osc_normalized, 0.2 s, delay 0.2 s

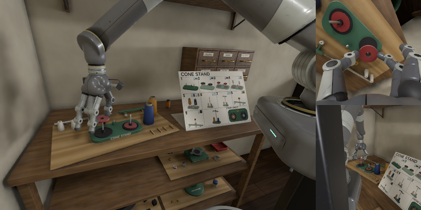R 707 -20 885, 0 0 -100, 3 100 0, 51, tips 0 -38 176, 30 94 176, 0 36 178, -30 94 177. Base. Camera 347 447 1170, 24 -89 -38, -96 -28 5

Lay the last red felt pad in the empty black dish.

[0.000, -0.006, -0.116, 0.000, 0.000, 0.000, 0.53, 0.000, 0.000, 0.000, 0.000, 0.000, 0.000, 0.000, 0.000, 0.000, 0.000, 0.000, 0.000, 0.000, 0.000, 0.000]
